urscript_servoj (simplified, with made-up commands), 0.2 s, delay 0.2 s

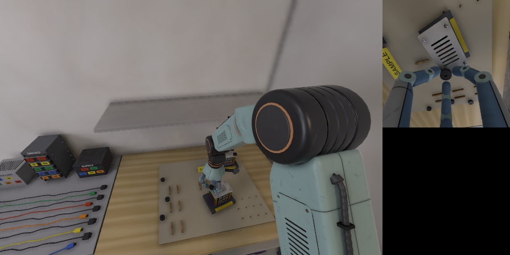R joints -4 25 112 0 39 -131, 453 31 122, 0 0 -100, -70 71 0, 28, tips 0 -22 147, 19 11 147, -19 11 147. Torso joints 313. Base. Camera 56 195 734, 81 -14 -56, -17 -99 0
servoj([-0.0673, 0.4301, 1.9484, -0.0068, 0.6759, -2.2791])
rq_move(204)
set_thumb([0.000, -0.022, 0.147])
set_index([0.019, 0.011, 0.147])
set_middle([-0.019, 0.011, 0.147])
set_torso([0.313])
set_base([0.000, 0.000, 0.0000])

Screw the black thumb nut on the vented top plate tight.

servoj([-0.0674, 0.4339, 1.9579, -0.0062, 0.6551, -2.9146])
set_index([0.018, 0.011, 0.146])
set_middle([-0.020, 0.011, 0.147])
